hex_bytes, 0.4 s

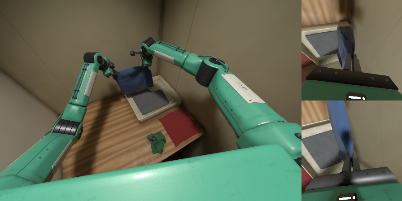R -53 504 722, -21 90 39, -32 -44 84, 7. L -249 507 645, 25 82 52, -33 -43 84, 5. Base. Head -9 52. Camera 845, 0 79 62, 100 0 0

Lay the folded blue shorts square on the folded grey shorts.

6B087C84367182975DF1D6DF8118AA65F859838FFF800800800800800
